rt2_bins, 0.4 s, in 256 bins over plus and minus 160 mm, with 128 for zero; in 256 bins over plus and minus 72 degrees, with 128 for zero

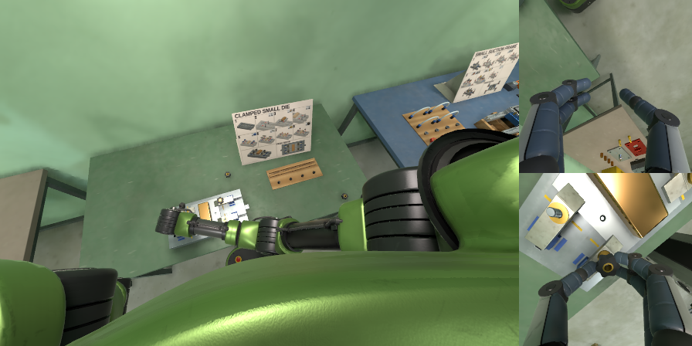R 306 271 106, -8 -12 -99, -58 -81 14, 23, tips 0 -20 145, 12 20 146, -12 19 147. L 89 718 351, 0 0 -100, -80 60 0, 40, tips 0 29 145, 12 -28 146, -12 -29 147. Base. Camera 91 -11 957, 42 -11 -90, -25 -97 0

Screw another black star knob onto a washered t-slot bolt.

0 128 128 121 128 128 128 238 128 128 128 128 128 128 128 128 128 128 128 128 128 128 128 173 128 128 128 128 128 128 128 128 128 128 128 128
